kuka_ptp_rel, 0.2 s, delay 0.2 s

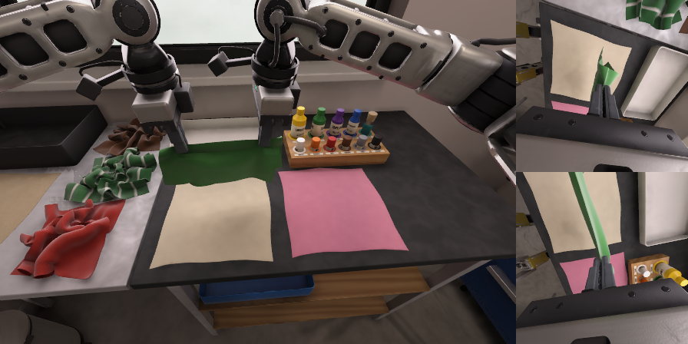R joints 91 27 -76 96 -91 98 -20, 459 -71 187, 9 8 -99, 100 -2 9, 2. L joints 95 29 -82 96 92 -97 -24, 460 89 189, 8 -3 -100, 100 -2 8, 2. Torso joints 442. Base. Head -8 45. Camera 120 -12 437, 70 -10 -71, -14 -99 0

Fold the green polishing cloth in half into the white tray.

R: PTP_REL {A1 0.39, A2 -2.53, A3 -0.79, A4 -5.39, A5 -2.99, A6 -2.12, A7 -2.92}
R: GRIP(3.1)
L: PTP_REL {A1 -0.19, A2 -1.13, A3 -0.24, A4 -4.89, A5 -2.91, A6 1.81, A7 -4.52}
L: GRIP(3.1)
